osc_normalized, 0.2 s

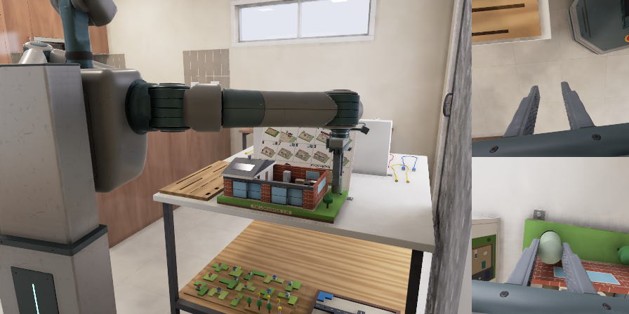R 594 -631 64, 0 0 -100, -99 17 0, 38. L 499 169 178, 0 0 -100, -99 11 0, 39. Base. Camera -701 -643 478, 92 29 -25, 29 -96 -2

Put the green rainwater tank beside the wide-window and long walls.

[0.004, 0.001, -0.030, 0.000, 0.000, 0.000, 0.55, 0.000, 0.000, 0.000, 0.000, 0.000, 0.000, 0.40, 0.000, 0.000, 0.000]
